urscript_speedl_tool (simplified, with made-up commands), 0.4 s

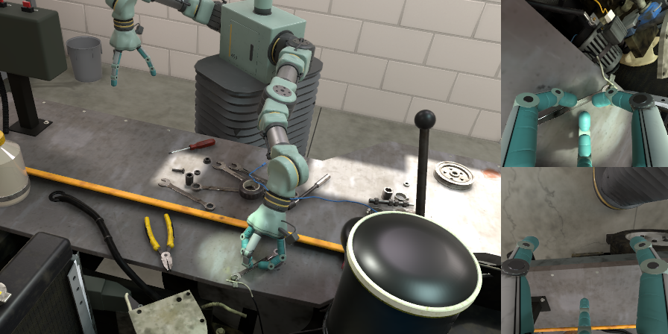R -349 675 1376, 0 100 0, 65 0 -76, 142, tips 0 -82 147, 71 41 147, -71 41 147. L 73 809 699, -27 86 -43, -46 -51 -73, 24, tips 0 20 132, 18 -10 133, -17 -10 132. Camera 796, 5 60 80, 100 -9 0

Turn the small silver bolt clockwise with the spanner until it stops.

right: speedl(in_tool([0.000, 0.000, 0.000, 0.00, 0.00, 0.00]), a=5)
right: rq_move(0)
right: set_thumb([0.000, 0.000, 0.000])
right: set_index([0.000, 0.000, 0.000])
right: set_middle([0.000, 0.000, 0.000])
left: speedl(in_tool([0.000, -0.003, 0.005, 0.00, 0.00, 0.00]), a=5)
left: rq_move(231)
left: set_thumb([0.000, -0.014, 0.000])
left: set_index([-0.014, 0.008, 0.000])
left: set_middle([0.013, 0.007, 0.000])
